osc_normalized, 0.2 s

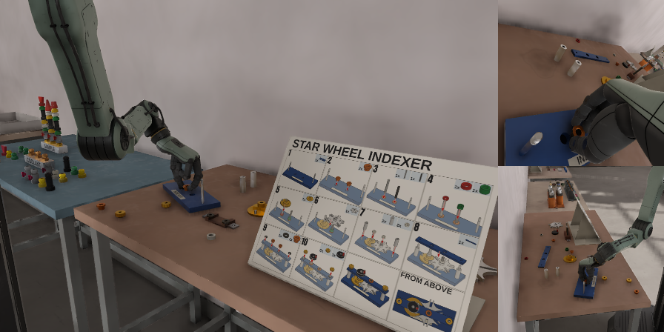R 430 345 39, 0 0 -100, 70 -71 0, 15, tips 19 38 148, 32 72 150, 9 73 150, -13 51 67. Base. Camera 7 -821 442, 47 84 -27, 87 -49 -1

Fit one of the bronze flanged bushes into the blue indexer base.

[0.000, 0.000, 0.000, 0.000, 0.000, 0.000, 0.99, -0.018, -0.138, 0.056, 0.012, 0.065, 0.026, 0.007, 0.064, 0.033, 0.000, 0.000, 0.000, 0.000, 0.000, 0.000]
